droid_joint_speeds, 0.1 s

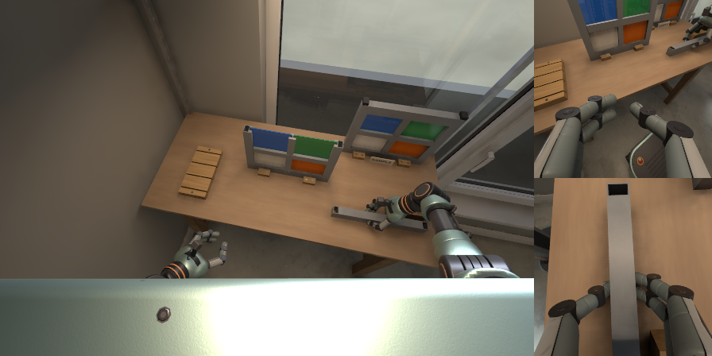R joints 12 25 45 53 -68 -20, 425 -386 826, 7 40 -91, 98 -19 -1, 23, tips 0 -21 144, 12 20 146, -12 20 146. L joints -47 3 118 51 -35 20, 297 141 975, 64 -45 -62, -62 -78 -7, 18, tips 0 18 145, 12 -17 146, -12 -17 146. Torso joints 940. Base. Head 0 61. Camera 117 -2 1684, 49 0 -87, 0 -100 0

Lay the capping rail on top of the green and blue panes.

[-0.13, -0.08, 0.79, -0.29, -0.50, 0.94, 0.93, 0.000, 0.000, 0.000, 0.000, 0.000, 0.000, 0.000, 0.000, 0.000, 0.00, 0.01, 0.00, 0.01, 0.00, 0.00, 0.86, 0.000, 0.000, 0.000, 0.000, 0.000, 0.000, 0.000, 0.000, 0.000, 0.000, 0.000, 0.000, 0.00, 0.00, 0.00]
